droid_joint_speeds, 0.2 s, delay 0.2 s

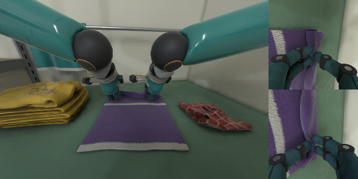R joints 84 42 -87 105 33 -73 95, 564 -67 900, 71 1 -71, 71 1 71, 1, tips 0 -11 145, 12 7 146, -12 8 147. L joints 93 43 -98 107 35 -68 -75, 558 75 902, 71 -1 -71, 71 1 71, 0, tips 0 9 145, 12 -7 145, -12 -6 146. Torso joints 482. Base. Head 0 24. Camera 201 0 1072, 91 0 -41, 0 -100 0

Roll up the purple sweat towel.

[-0.03, 0.01, -0.02, 0.12, -0.17, -0.09, 0.11, 1.00, 0.000, 0.000, 0.000, 0.000, 0.000, 0.000, 0.000, 0.000, 0.000, 0.01, 0.01, -0.04, 0.11, -0.12, -0.08, 0.12, 1.00, 0.000, 0.000, 0.000, 0.000, 0.000, 0.000, 0.000, 0.000, 0.000, -0.002, 0.000, 0.000, 0.00, 0.00, 0.00]
